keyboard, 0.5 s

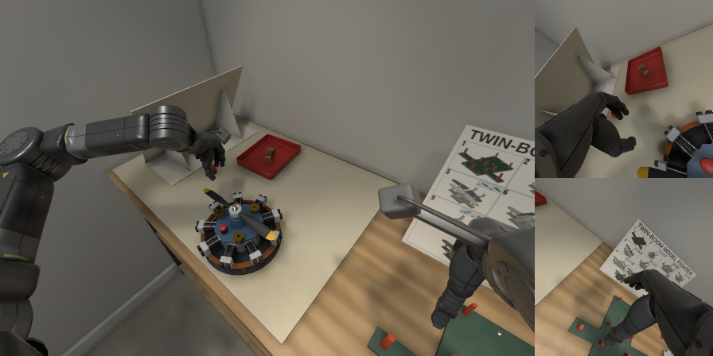R 216 324 137, 0 100 0, 67 0 74, 96, tips 15 -12 123, 21 106 124, 4 106 125, -13 107 122, -28 104 102. L -179 427 509, 0 100 0, -17 0 -99, 42, tips 15 -19 124, 24 -76 125, 6 -75 125, -10 -40 66, -22 -39 60. Base. Camera 1398, -5 68 73, 100 8 0

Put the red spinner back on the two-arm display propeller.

L> a42 f42 w92 q21
